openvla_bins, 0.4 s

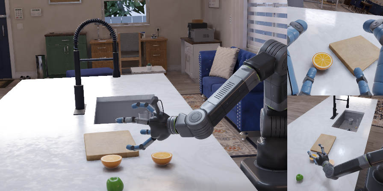R -37 106 1533, -85 6 53, 52 32 79, 126, tips 0 -71 147, 71 0 147, 0 71 147, -71 0 147. Camera 576, -4 -98 -21

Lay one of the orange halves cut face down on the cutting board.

89 148 143 120 159 171 215 128 128 128 128 128 128 128 128 128 128 128 128
